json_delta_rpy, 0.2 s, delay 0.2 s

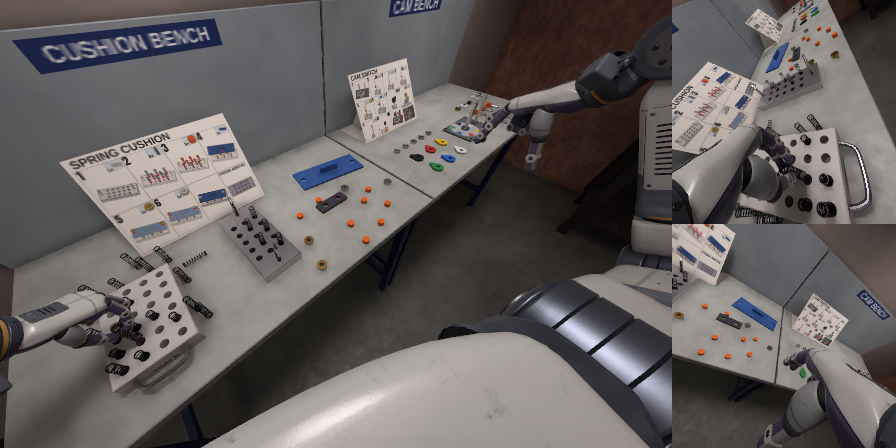R 352 -516 338, 0 0 -100, 100 0 0, 96, tips 15 -12 123, 23 106 124, 6 106 125, -10 41 66, -21 39 60. L 415 305 119, -1 -1 -100, -72 69 0, 9, tips 15 -35 124, 24 -58 125, 6 -59 125, -10 -40 60, -21 -40 54. Base. Camera 120 -32 588, 59 -27 -76, -41 -91 0

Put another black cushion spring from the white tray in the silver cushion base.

{"left": {"position": {"x": 35.3, "y": -30.6, "z": -2.3}, "rotation": {"roll": -0.2, "pitch": 1.1, "yaw": 7.1}, "grip": 0.00, "thumb": {"thumb_x": 0.0, "thumb_y": -1.2, "thumb_z": -0.5}, "ring": {"ring_x": -0.5, "ring_y": -0.8, "ring_z": -1.0}, "little": {"little_x": -0.2, "little_y": -0.6, "little_z": -1.1}}}
